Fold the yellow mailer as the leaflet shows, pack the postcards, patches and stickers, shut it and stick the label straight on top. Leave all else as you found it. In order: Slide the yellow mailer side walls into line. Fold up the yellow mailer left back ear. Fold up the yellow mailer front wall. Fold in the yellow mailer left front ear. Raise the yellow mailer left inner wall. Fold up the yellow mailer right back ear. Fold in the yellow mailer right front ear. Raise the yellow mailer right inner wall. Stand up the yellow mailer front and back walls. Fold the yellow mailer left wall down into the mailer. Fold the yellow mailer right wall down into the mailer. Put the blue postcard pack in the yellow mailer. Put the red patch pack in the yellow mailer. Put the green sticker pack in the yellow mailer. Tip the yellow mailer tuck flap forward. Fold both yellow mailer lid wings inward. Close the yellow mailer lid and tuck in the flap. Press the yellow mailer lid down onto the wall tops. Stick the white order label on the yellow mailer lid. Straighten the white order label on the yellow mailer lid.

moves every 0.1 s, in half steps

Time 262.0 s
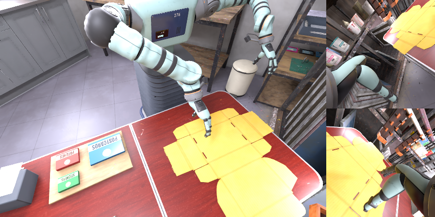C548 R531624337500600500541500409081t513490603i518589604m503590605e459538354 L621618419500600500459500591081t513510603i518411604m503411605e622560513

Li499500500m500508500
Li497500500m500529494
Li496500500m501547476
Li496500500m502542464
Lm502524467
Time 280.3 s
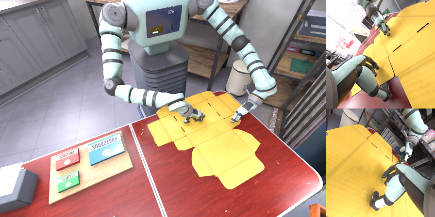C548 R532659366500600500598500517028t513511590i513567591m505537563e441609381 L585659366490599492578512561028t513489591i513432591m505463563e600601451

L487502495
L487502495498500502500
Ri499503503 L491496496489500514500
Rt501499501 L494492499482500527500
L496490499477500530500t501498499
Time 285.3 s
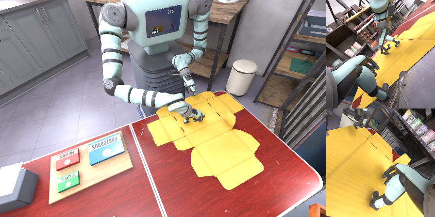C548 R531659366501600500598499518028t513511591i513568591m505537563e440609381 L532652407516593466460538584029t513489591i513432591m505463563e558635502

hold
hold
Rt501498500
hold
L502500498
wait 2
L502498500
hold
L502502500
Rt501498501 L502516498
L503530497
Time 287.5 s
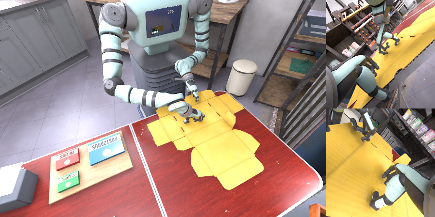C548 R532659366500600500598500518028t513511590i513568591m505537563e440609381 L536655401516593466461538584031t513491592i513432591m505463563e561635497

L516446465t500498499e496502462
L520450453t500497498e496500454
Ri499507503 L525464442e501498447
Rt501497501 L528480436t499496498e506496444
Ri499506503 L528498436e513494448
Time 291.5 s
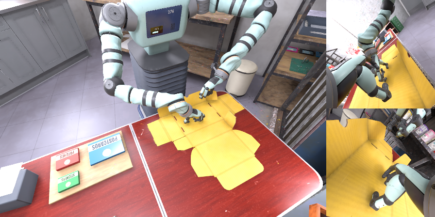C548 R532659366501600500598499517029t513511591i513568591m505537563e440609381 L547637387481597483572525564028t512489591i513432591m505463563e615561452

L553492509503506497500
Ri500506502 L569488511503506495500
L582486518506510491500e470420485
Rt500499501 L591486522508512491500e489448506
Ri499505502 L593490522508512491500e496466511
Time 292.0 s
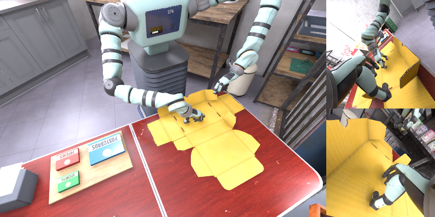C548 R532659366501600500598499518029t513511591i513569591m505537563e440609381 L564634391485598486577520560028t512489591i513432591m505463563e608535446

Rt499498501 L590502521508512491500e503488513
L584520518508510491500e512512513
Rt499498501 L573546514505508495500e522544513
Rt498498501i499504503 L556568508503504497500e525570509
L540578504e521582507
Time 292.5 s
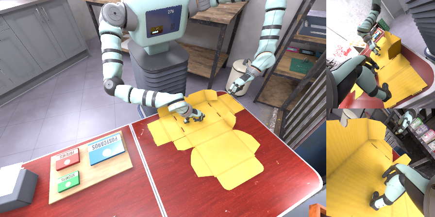C548 R532659366500600500598500517029t512511591i513569591m505537563e440609381 L586641397489599493583513553028t512489591i513432591m505463563e613542450

L530574502e517580508
Ri500504502 L520552502e509556506
Rt497499500 L508522502e503526503
Le502506502
hold
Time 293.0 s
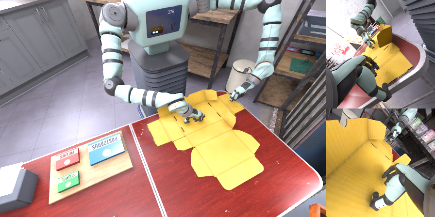C548 R532659366500600500599500517029t512511591i513568591m505537563e440609381 L592655398490599493584512553028t512489591i513432591m505463563e615554451

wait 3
Rt498499501
L498498498
hold
hold
L498502500
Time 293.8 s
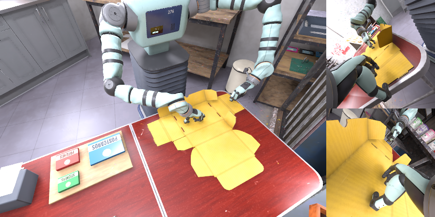C548 R532659366500600500599500517029t512511591i513568591m505537563e440609381 L592654398490599493584512554028t512489591i513432591m505463563e615554451

Rt498500501 L498510500
Rt497500501 L498518498
L498522498e500526500
Ri500504503 L496520499e502526502
L494512499e500516500
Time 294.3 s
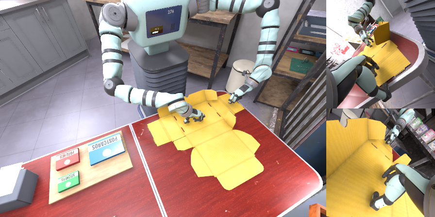C548 R532659366500600500599500517029t512511591i513568591m505537563e440609381 L591659397490599493584512553028t512489591i513432591m505463563e615559451

Ri500503503 L489504496
L485504493t501501500
L487502493500500502500
L490498498493502513500
L492496498486502526500
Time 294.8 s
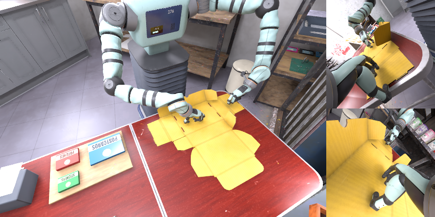C548 R532659366501600500599499517029t512511591i513568591m505537563e440609381 L589659396487599491583516553031t512491591i513432591m505463563e615560452

L496492499483500531500
L496492499483500531500t502497499
L496490499481500531500t502496499
Ri500504502 L494490499481500531500
L494488499481500531500t502495499
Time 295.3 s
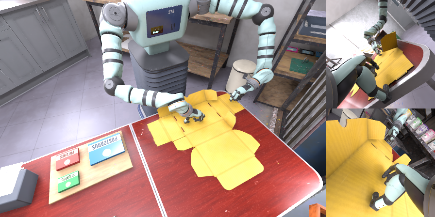C548 R532659366500600500599500517029t512510591i513567591m505537563e440609381 L589656396462589476575545547032t513492591i513432591m505463563e618570459

L492486498481500533500t501494498
L490484498483498531500t501494498
L489482496484498529500t501494498
L485480495484500527500t501494498
Rt499499501i500502501 L481480492487500524500
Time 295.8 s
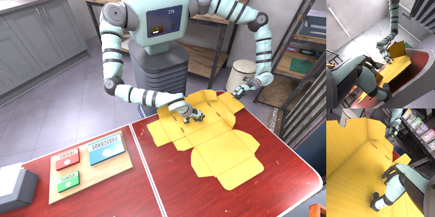C548 R532659366500600499599500517029t511510591i513567591m505537563e440609381 L590651397442572462561570538028t514489590i513432591m505463563e617579462

Rt501502501i500497500m500500499 L479480491487500522500t500496499
Rt502505500i501494499m500500497 L477480491487500522500
Rt502507500i501493499 L476478489490502520500
Rt503507499m500500497 L474478488492502517500t500501501
Ri500499500m500500497 L480486490t500503501
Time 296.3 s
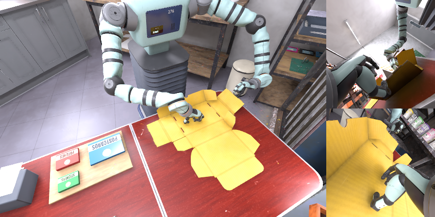C548 R531659366499600499598501517025t511511591i514561590m505537560e440609381 L587644396432559457550581532023t513484589i513432591m505463563e616582463

Rt502504500i499503501 L487498493497500505500t500504501
Rt502502500i499504501m500500497 L491502494t500506502
Rt501500500i499505501 Lt500507502
Rm500500499 Lt500507502
Rt502498501i499505502m500500501 Lt500507501
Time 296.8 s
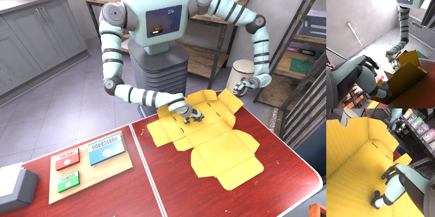C548 R531660366499600499598501517023t511514590i514562590m505537556e440609381 L586643396431556455547583530026t513486590i513432591m505463563e616582464

Rm500500502 Lt500507501
Rm500500503
hold
Rt502499500i499504501m500500502 Lt500504500
hold
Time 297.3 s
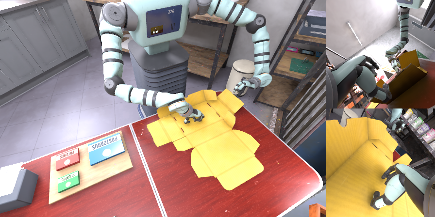C548 R531660366499600499598501518024t511513590i514563590m505537559e441609381 L587643396431557455548582531030t513491591i513432591m505463563e616582464

Rm500500501 L487506493500502500500
Rm500500501 L498512498506502489500t500502500
L510518502513500478500
Rm500500501 L514524503518500471500t501500500e506468493
L516530503519500469500t500498500e503468486
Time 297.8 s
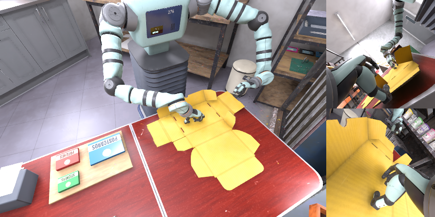C548 R531660366499600499598501518025t511513590i514564590m505537561e440609381 L588646396438568460557574537032t513492591i513432591m505463563e618577463

L512536503519500467500t500497499e501476486
L502540498519500469500
L486526491512500480500
L468506485
L466480485
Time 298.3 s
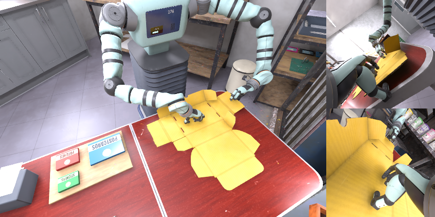C548 R531660366499600499598501518025t511513590i514565590m505537561e440609381 L588655396456585472572552546029t513489590i513432591m505463563e617573460

L472462490498500502500
L475448491497500505500
L474440488496502507500
L466440485496502507500
L459444483496500507500
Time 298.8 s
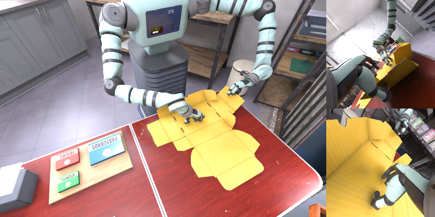C548 R531660366499600499598501518025t511513590i514565590m505537561e440609381 L581643393453583470570555544029t513489590i513432591m505463563e619565462

L449448479500500502500
L444458476503500497500e494468480
L438468472503500495500e488474469
L434476472503500495500t500499500
L433488471505500495500
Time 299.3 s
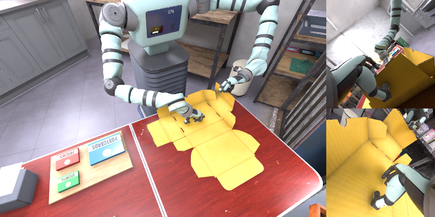C548 R532660366499600499598501518025t511513590i514565590m505537561e440609381 L566632386455584470571554545029t513489590i513432591m505463563e618557457

L433502471506500493500
L433514471504500493500t501499500
L438518472503500495500m500501499
L461512483503500497500
L491504496
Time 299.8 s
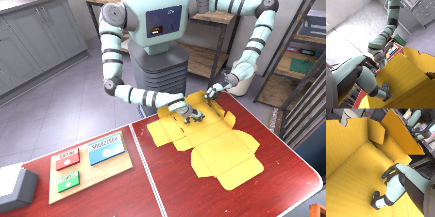C548 R531660366499600499598501518025t511513590i514565590m505537561e441609381 L549634378460588475574547547028t513488591i513432591m505464562e612560446

L525492509497500503500
L553482522496500507500
L566486528496500507500t500501500
L569494529496500507500
L566504526496500507500m500499501
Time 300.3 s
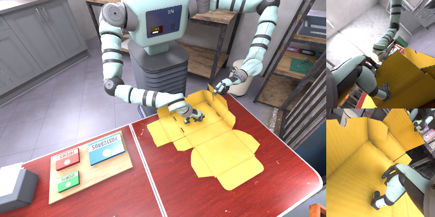C548 R531660366499600499598501518025t511513590i514565590m505537561e440609381 L559631383457586472572552546028t513489591i513432591m505464562e617558455

L562512526496500507500
L562518526496500507500
L562518526496500507500
L557492522i500501500
L549460519m500500499e509466524
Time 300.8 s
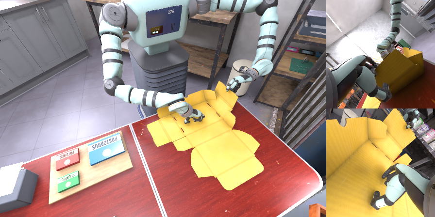C548 R532660366499600499598501518025t511513590i514565590m505537561e440609381 L577632391451581469568558544029t513489591i513432591m505463563e620560464

L541446517e507456524
L536450514
L521468509
hold
L500498498
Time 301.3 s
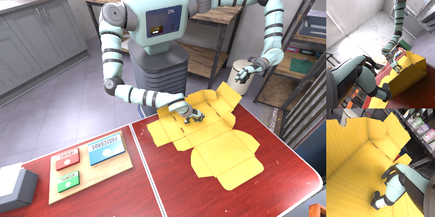C548 R532660366499600499598501518025t511513590i514565590m505537561e441609381 L585623395451581469569558544029t513489591i513433591m505463562e622552469

hold
hold
R482484480 L500500500
R463454455501500496500 L495500497500500498500
R453456435502498492500t501498501i500501501m500500501 L465496484509496488500
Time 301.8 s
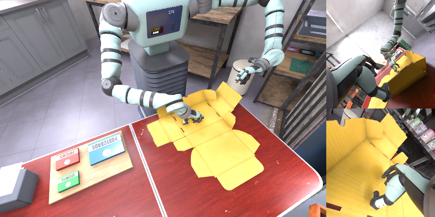C548 R528656360500600500598500518027t513512590i513567591m505537561e437606379 L585623394451582469569558544029t513489591i513433591m505463562e622552469

R443480420502496490500t500499500 L430496473517490477500
R439496413503498488500m500500501 L417498466520488474500
R441502414503498488500 L420498462520488474500
R446506417500498490500 L421500460520488472500
R454506429500498492500 L420500462520488472500
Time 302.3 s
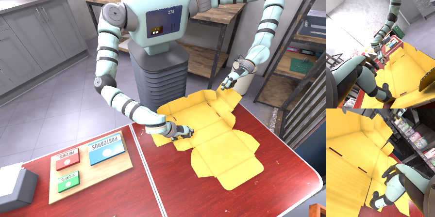C548 R514654337510599502597490520028t513511590i513567592m505537562e434603377 L565624384474595482574531560029t513489591i513433591m505463562e615542455

R472502459 L422500463520488472500
L424506463520488472500
R498496502 L431530469518490475500
L442558475512492480500
L466582485507496487500
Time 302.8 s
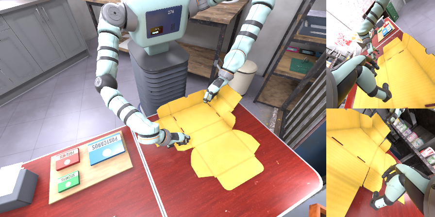C548 R510654331512599502597488521028t513511590i513567592m505537562e435602376 L547632374498600499571502570029t513489591i513433591m505463562e592533429

L489596496
L500598502
L503590505
L501570504
L499550504
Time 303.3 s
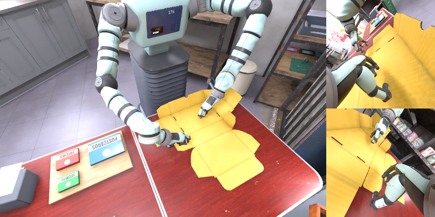C548 R511654331512599502597488521028t513511590i513567592m505537562e435602376 L546656373500600500571500570029t513489591i513433591m505463562e591554424

L501536504
L502528502
L502522502
hold
L502522502i500500501
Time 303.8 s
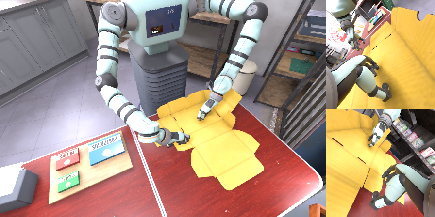C548 R510654332512599502597488521028t513511590i513567592m505537562e436602376 L546659373501600500571500571029t513489590i513432591m505463562e591558424

hold
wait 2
Li500500502
hold
R503500497
hold
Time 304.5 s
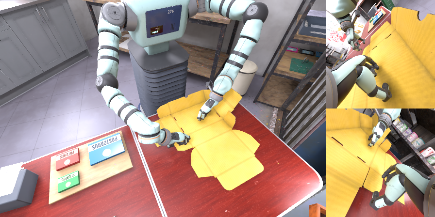C548 R511655331512599502597488521028t513511590i513567592m505537562e436602376 L546659373501600500571500571029t513489590i513433591m505463562e591558424

hold
hold
R502508500
R502520500 Lt500500501i499499503
R502524498
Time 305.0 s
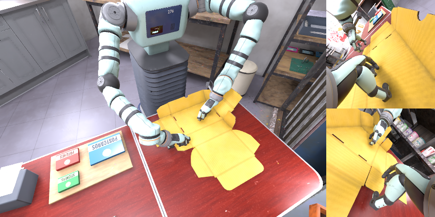C548 R511658331512599502597488521028t513511590i513567592m505537562e437602376 L546659373501600500571500571029t513489591i513433591m505463562e591558424

R504520501
R508512502
R512504503
R515502505
R515502505501500496500
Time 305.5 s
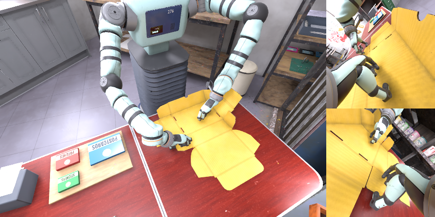C548 R513659332512599502597488521029t512511590i513567592m505537562e440603377 L546659373500600499571500571029t513489591i513433591m505463562e591559424

R507496504504500482500 Lt499500500
R503492503507500469500
R502490502508500463500 Li499498502
R502488502508500461500t502502500
R502486500508500461500
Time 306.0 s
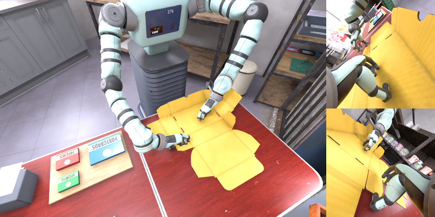C548 R513657332540591509589459519030t512509591i513567592m505537562e439607380 L546659373501600499571500571029t513490591i513433591m505463562e591559424

R502486502506500462500 Lt500499500i499497502
R503480503506500464500t503504499
R507474504507502469500t502504499
R515464507505502477500
R526458512503504484500t503505499
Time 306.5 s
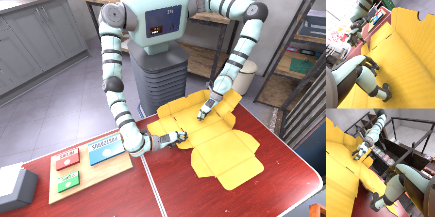C548 R513650332561578512576437516030t512509591i513567592m505537562e439610383 L546659373501600499571500571029t513489591i513433591m505463562e591559424

R543456517503510486500 Li499496503
R558462525504516482500t503504499
R571480532503520478500 L502524502502500502500
R579500533503524474500t503498500
R570510527502526474500t502498500
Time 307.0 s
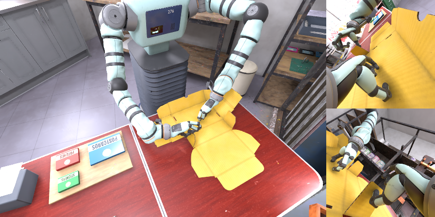C548 R530642340576565502565424502025t515514590i513567592m505537562e439619392 L546659373500600500571500571028t513489591i513432591m505463562e591559424

R558526525500524480500t501497500
R545536520499518494500t500497501e532522533
R532538513500510508500t499497501e516508512
R517524506500504508500t498498500
R502500498501502504500
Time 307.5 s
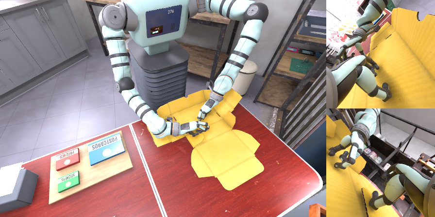C548 R539649343577564493564423495028t514511591i513567592m505537562e446624400 L546659373500600499571500571028t513489591i513432591m505463562e591559424

R483460492501502504500t499499500
R467428493502502509500t499499500
R468436507504504519500
R477462524506506530500t499500500
R483478531507508532500t500501500
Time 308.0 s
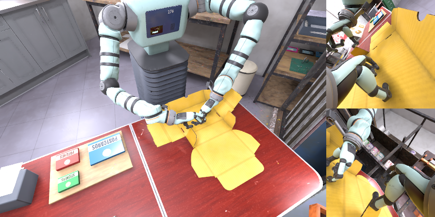C548 R531636346563577492577437490029t513510591i513567592m505537562e429619393 L546659373500600499571500571029t513489591i513432591m505463562e591559424

R485484534507508532500
R483484533509508535500 Lt499500500
R478488536509510535500 Lt499500499
R466494546507512532500
R453500555508514530500
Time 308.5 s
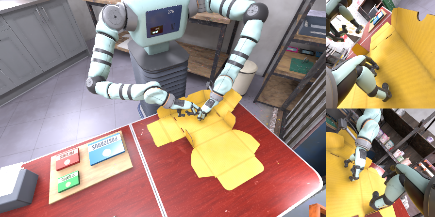C548 R524634356538592491590461480028t513511591i513567592m505537562e418611387 L546659373500600499571501571029t513489590i513432591m505463562e592559424

R440510563506516522500 L502522502
R428520566504516511500e440524561
R426524570505516505500e435526576
R426524570503516505500e435518582
R429524565503514505500e439512583
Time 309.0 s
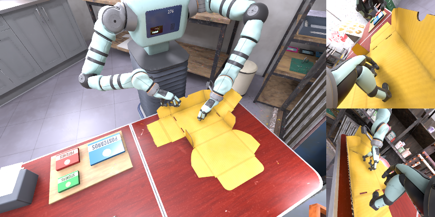C548 R502639376525596489589472463028t513511591i513567592m505537562e402615403 L546659373500600499571501571028t513489590i513432591m505463562e592559425

R439522556503512503500e449506575 Lt500501500
R464514533
R488506510502502502500
hold
Li499496503
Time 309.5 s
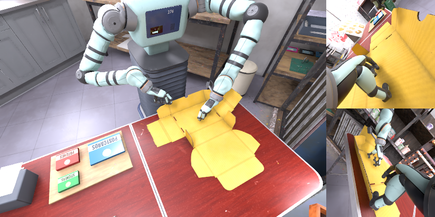C548 R495642381524597489587474459028t513511591i513567592m505537562e394616413 L546659373500600499571501571029t513489590i513433591m505463562e592559424

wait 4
R502500500
R502502500 Li499495503
hold
hold
R500498498
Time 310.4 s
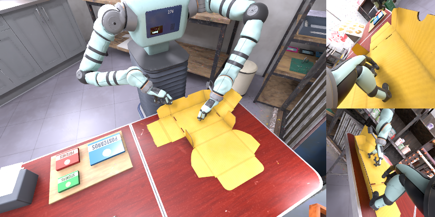C548 R496642382524597489588474459028t513511591i513567592m505537562e395616413 L546659373500600499571501571029t513489590i513433591m505463562e592559424

R500506498
R500542498
R503570495500496500500 Lt500501501
R508540473500484500500
R516492452500474500500
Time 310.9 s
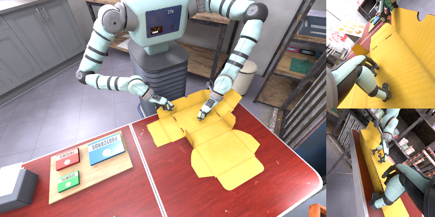C548 R497651378524597491591474467028t513511591i513567592m505537562e395616412 L546659373500600499571500571029t513489591i513433591m505463562e591559424

R534470448500470500500 Li499495503
R550470456500468500500
R562474477502468500500
R569480501502468500500 Li499494503
R566490524500468500500
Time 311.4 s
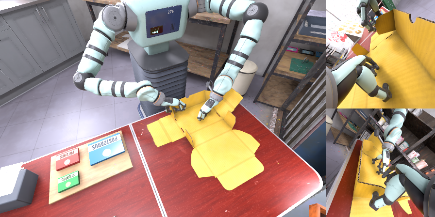C548 R512646373526597498596474495029t513511591i513567592m505537562e406605388 L546659373500600500571500571029t513489591i513433591m505463562e591559424

R559496539500470500500
R545494540500474500500 Lt499500500
R529486529500480500500
R515462505t500500499
R507446485
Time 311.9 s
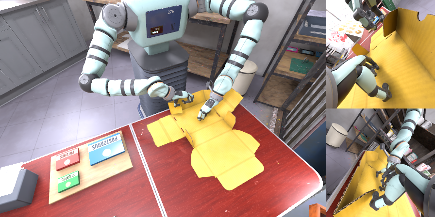C548 R521640379526597502596474512028t513511591i513567592m505537562e415603382 L546659373500600499571501571029t513489591i513432591m505463562e592559424

R503460486 Lt499500500
hold
Lt498500500
hold
hold
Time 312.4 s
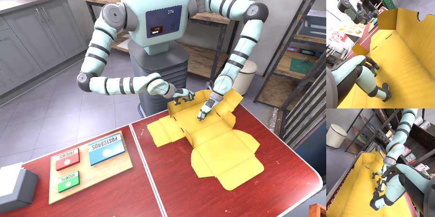C548 R521637378526597503596474512028t513511590i513567592m505537562e416600380 L546659373500600499571501571029t513489590i513432591m505463562e592559424

Lt498501500
hold
R483496484502496502500e487492501
R453492461501492506500
R432490447498490508500 Li499494503
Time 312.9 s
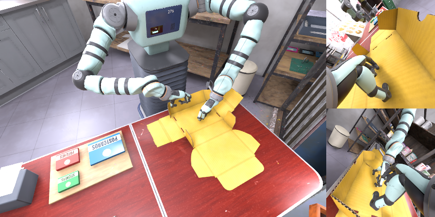C548 R516636374523597503596476514028t513511590i513567592m505537562e412597379 L546659373500600499570501571029t512489590i513432591m505463562e592559425

R427490441498488510500
R427490441498488510500 Lt499501501
R427490441500488510500
R428500444500488510500
R432520445498490508500 Li499493502
